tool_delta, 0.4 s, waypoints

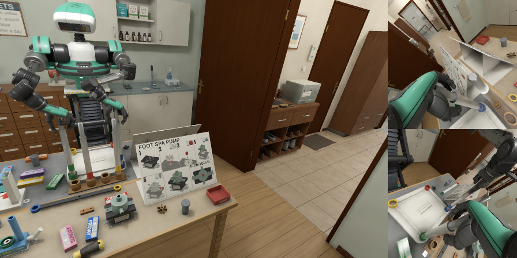R -582 455 825, 0 100 0, 73 0 68, 40, tips 15 19 125, 24 74 125, 6 74 126, -10 40 66, -22 39 59. L -368 454 941, 0 100 0, -94 0 -35, 41, tips 15 -19 124, 24 -75 125, 6 -75 125, -10 -40 66, -22 -39 60. Base. Camera 772, 4 44 90, 100 -8 0

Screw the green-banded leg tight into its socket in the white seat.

R499499501500500500489t500506500i500495500m500494500r500500500l500500500 L498500500500500500491t500495500i500505500m500505500r500500500l500500500 B500500500
